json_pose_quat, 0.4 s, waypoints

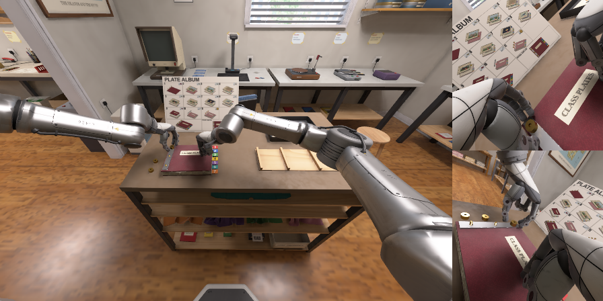R 635 108 43, 0 18 -98, 76 63 12, 0, tips 22 48 87, 18 54 135, 7 47 80, -11 44 72. L 686 262 53, -1 0 -100, -94 33 1, 34, tips 14 -25 134, 26 -75 135, 7 -76 135, -11 -44 71. Base. Head 0 42. Camera 138 2 517, 74 0 -67, 0 -100 0
{"right": {"position": [0.635, 0.108, 0.043], "rotation": [0.037, -0.419, -0.903, -0.085], "gripper": 0.000, "thumb": [0.022, 0.048, 0.087], "index": [0.018, 0.054, 0.135], "middle": [0.007, 0.047, 0.080], "ring": [-0.011, 0.044, 0.072]}, "left": {"position": [0.686, 0.262, 0.053], "rotation": [0.004, 0.579, -0.815, -0.004], "gripper": 0.034, "thumb": [0.014, -0.025, 0.134], "index": [0.026, -0.075, 0.135], "middle": [0.007, -0.076, 0.135], "ring": [-0.011, -0.044, 0.071]}, "base": [0.000, 0.000, 0.000], "head": [0.001, 0.732]}

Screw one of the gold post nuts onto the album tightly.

{"right": {"position": [0.634, 0.108, 0.035], "rotation": [0.040, -0.420, -0.903, -0.081], "index": [0.016, 0.064, 0.137], "middle": [0.006, 0.047, 0.080], "ring": [-0.011, 0.043, 0.072]}, "left": {"position": [0.689, 0.261, 0.053], "rotation": [0.003, 0.871, -0.491, 0.002], "gripper": 0.030, "thumb": [0.015, -0.028, 0.134], "index": [0.026, -0.072, 0.135], "middle": [0.007, -0.073, 0.135], "ring": [-0.011, -0.044, 0.070]}, "head": [0.003, 0.733]}
